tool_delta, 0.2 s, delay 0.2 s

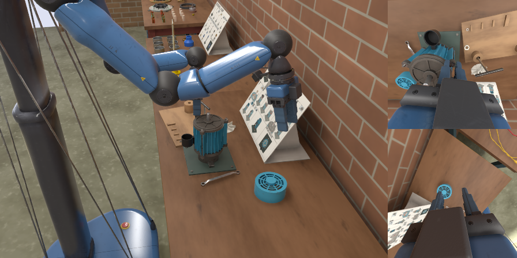R 252 540 848, 20 97 -17, -64 0 -77, 46. L -2 710 1214, 0 100 -1, 6 1 100, 15. Base. Camera 906, -1 55 84, 100 2 0

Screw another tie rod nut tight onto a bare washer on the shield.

R500500500 L500500501500500441500
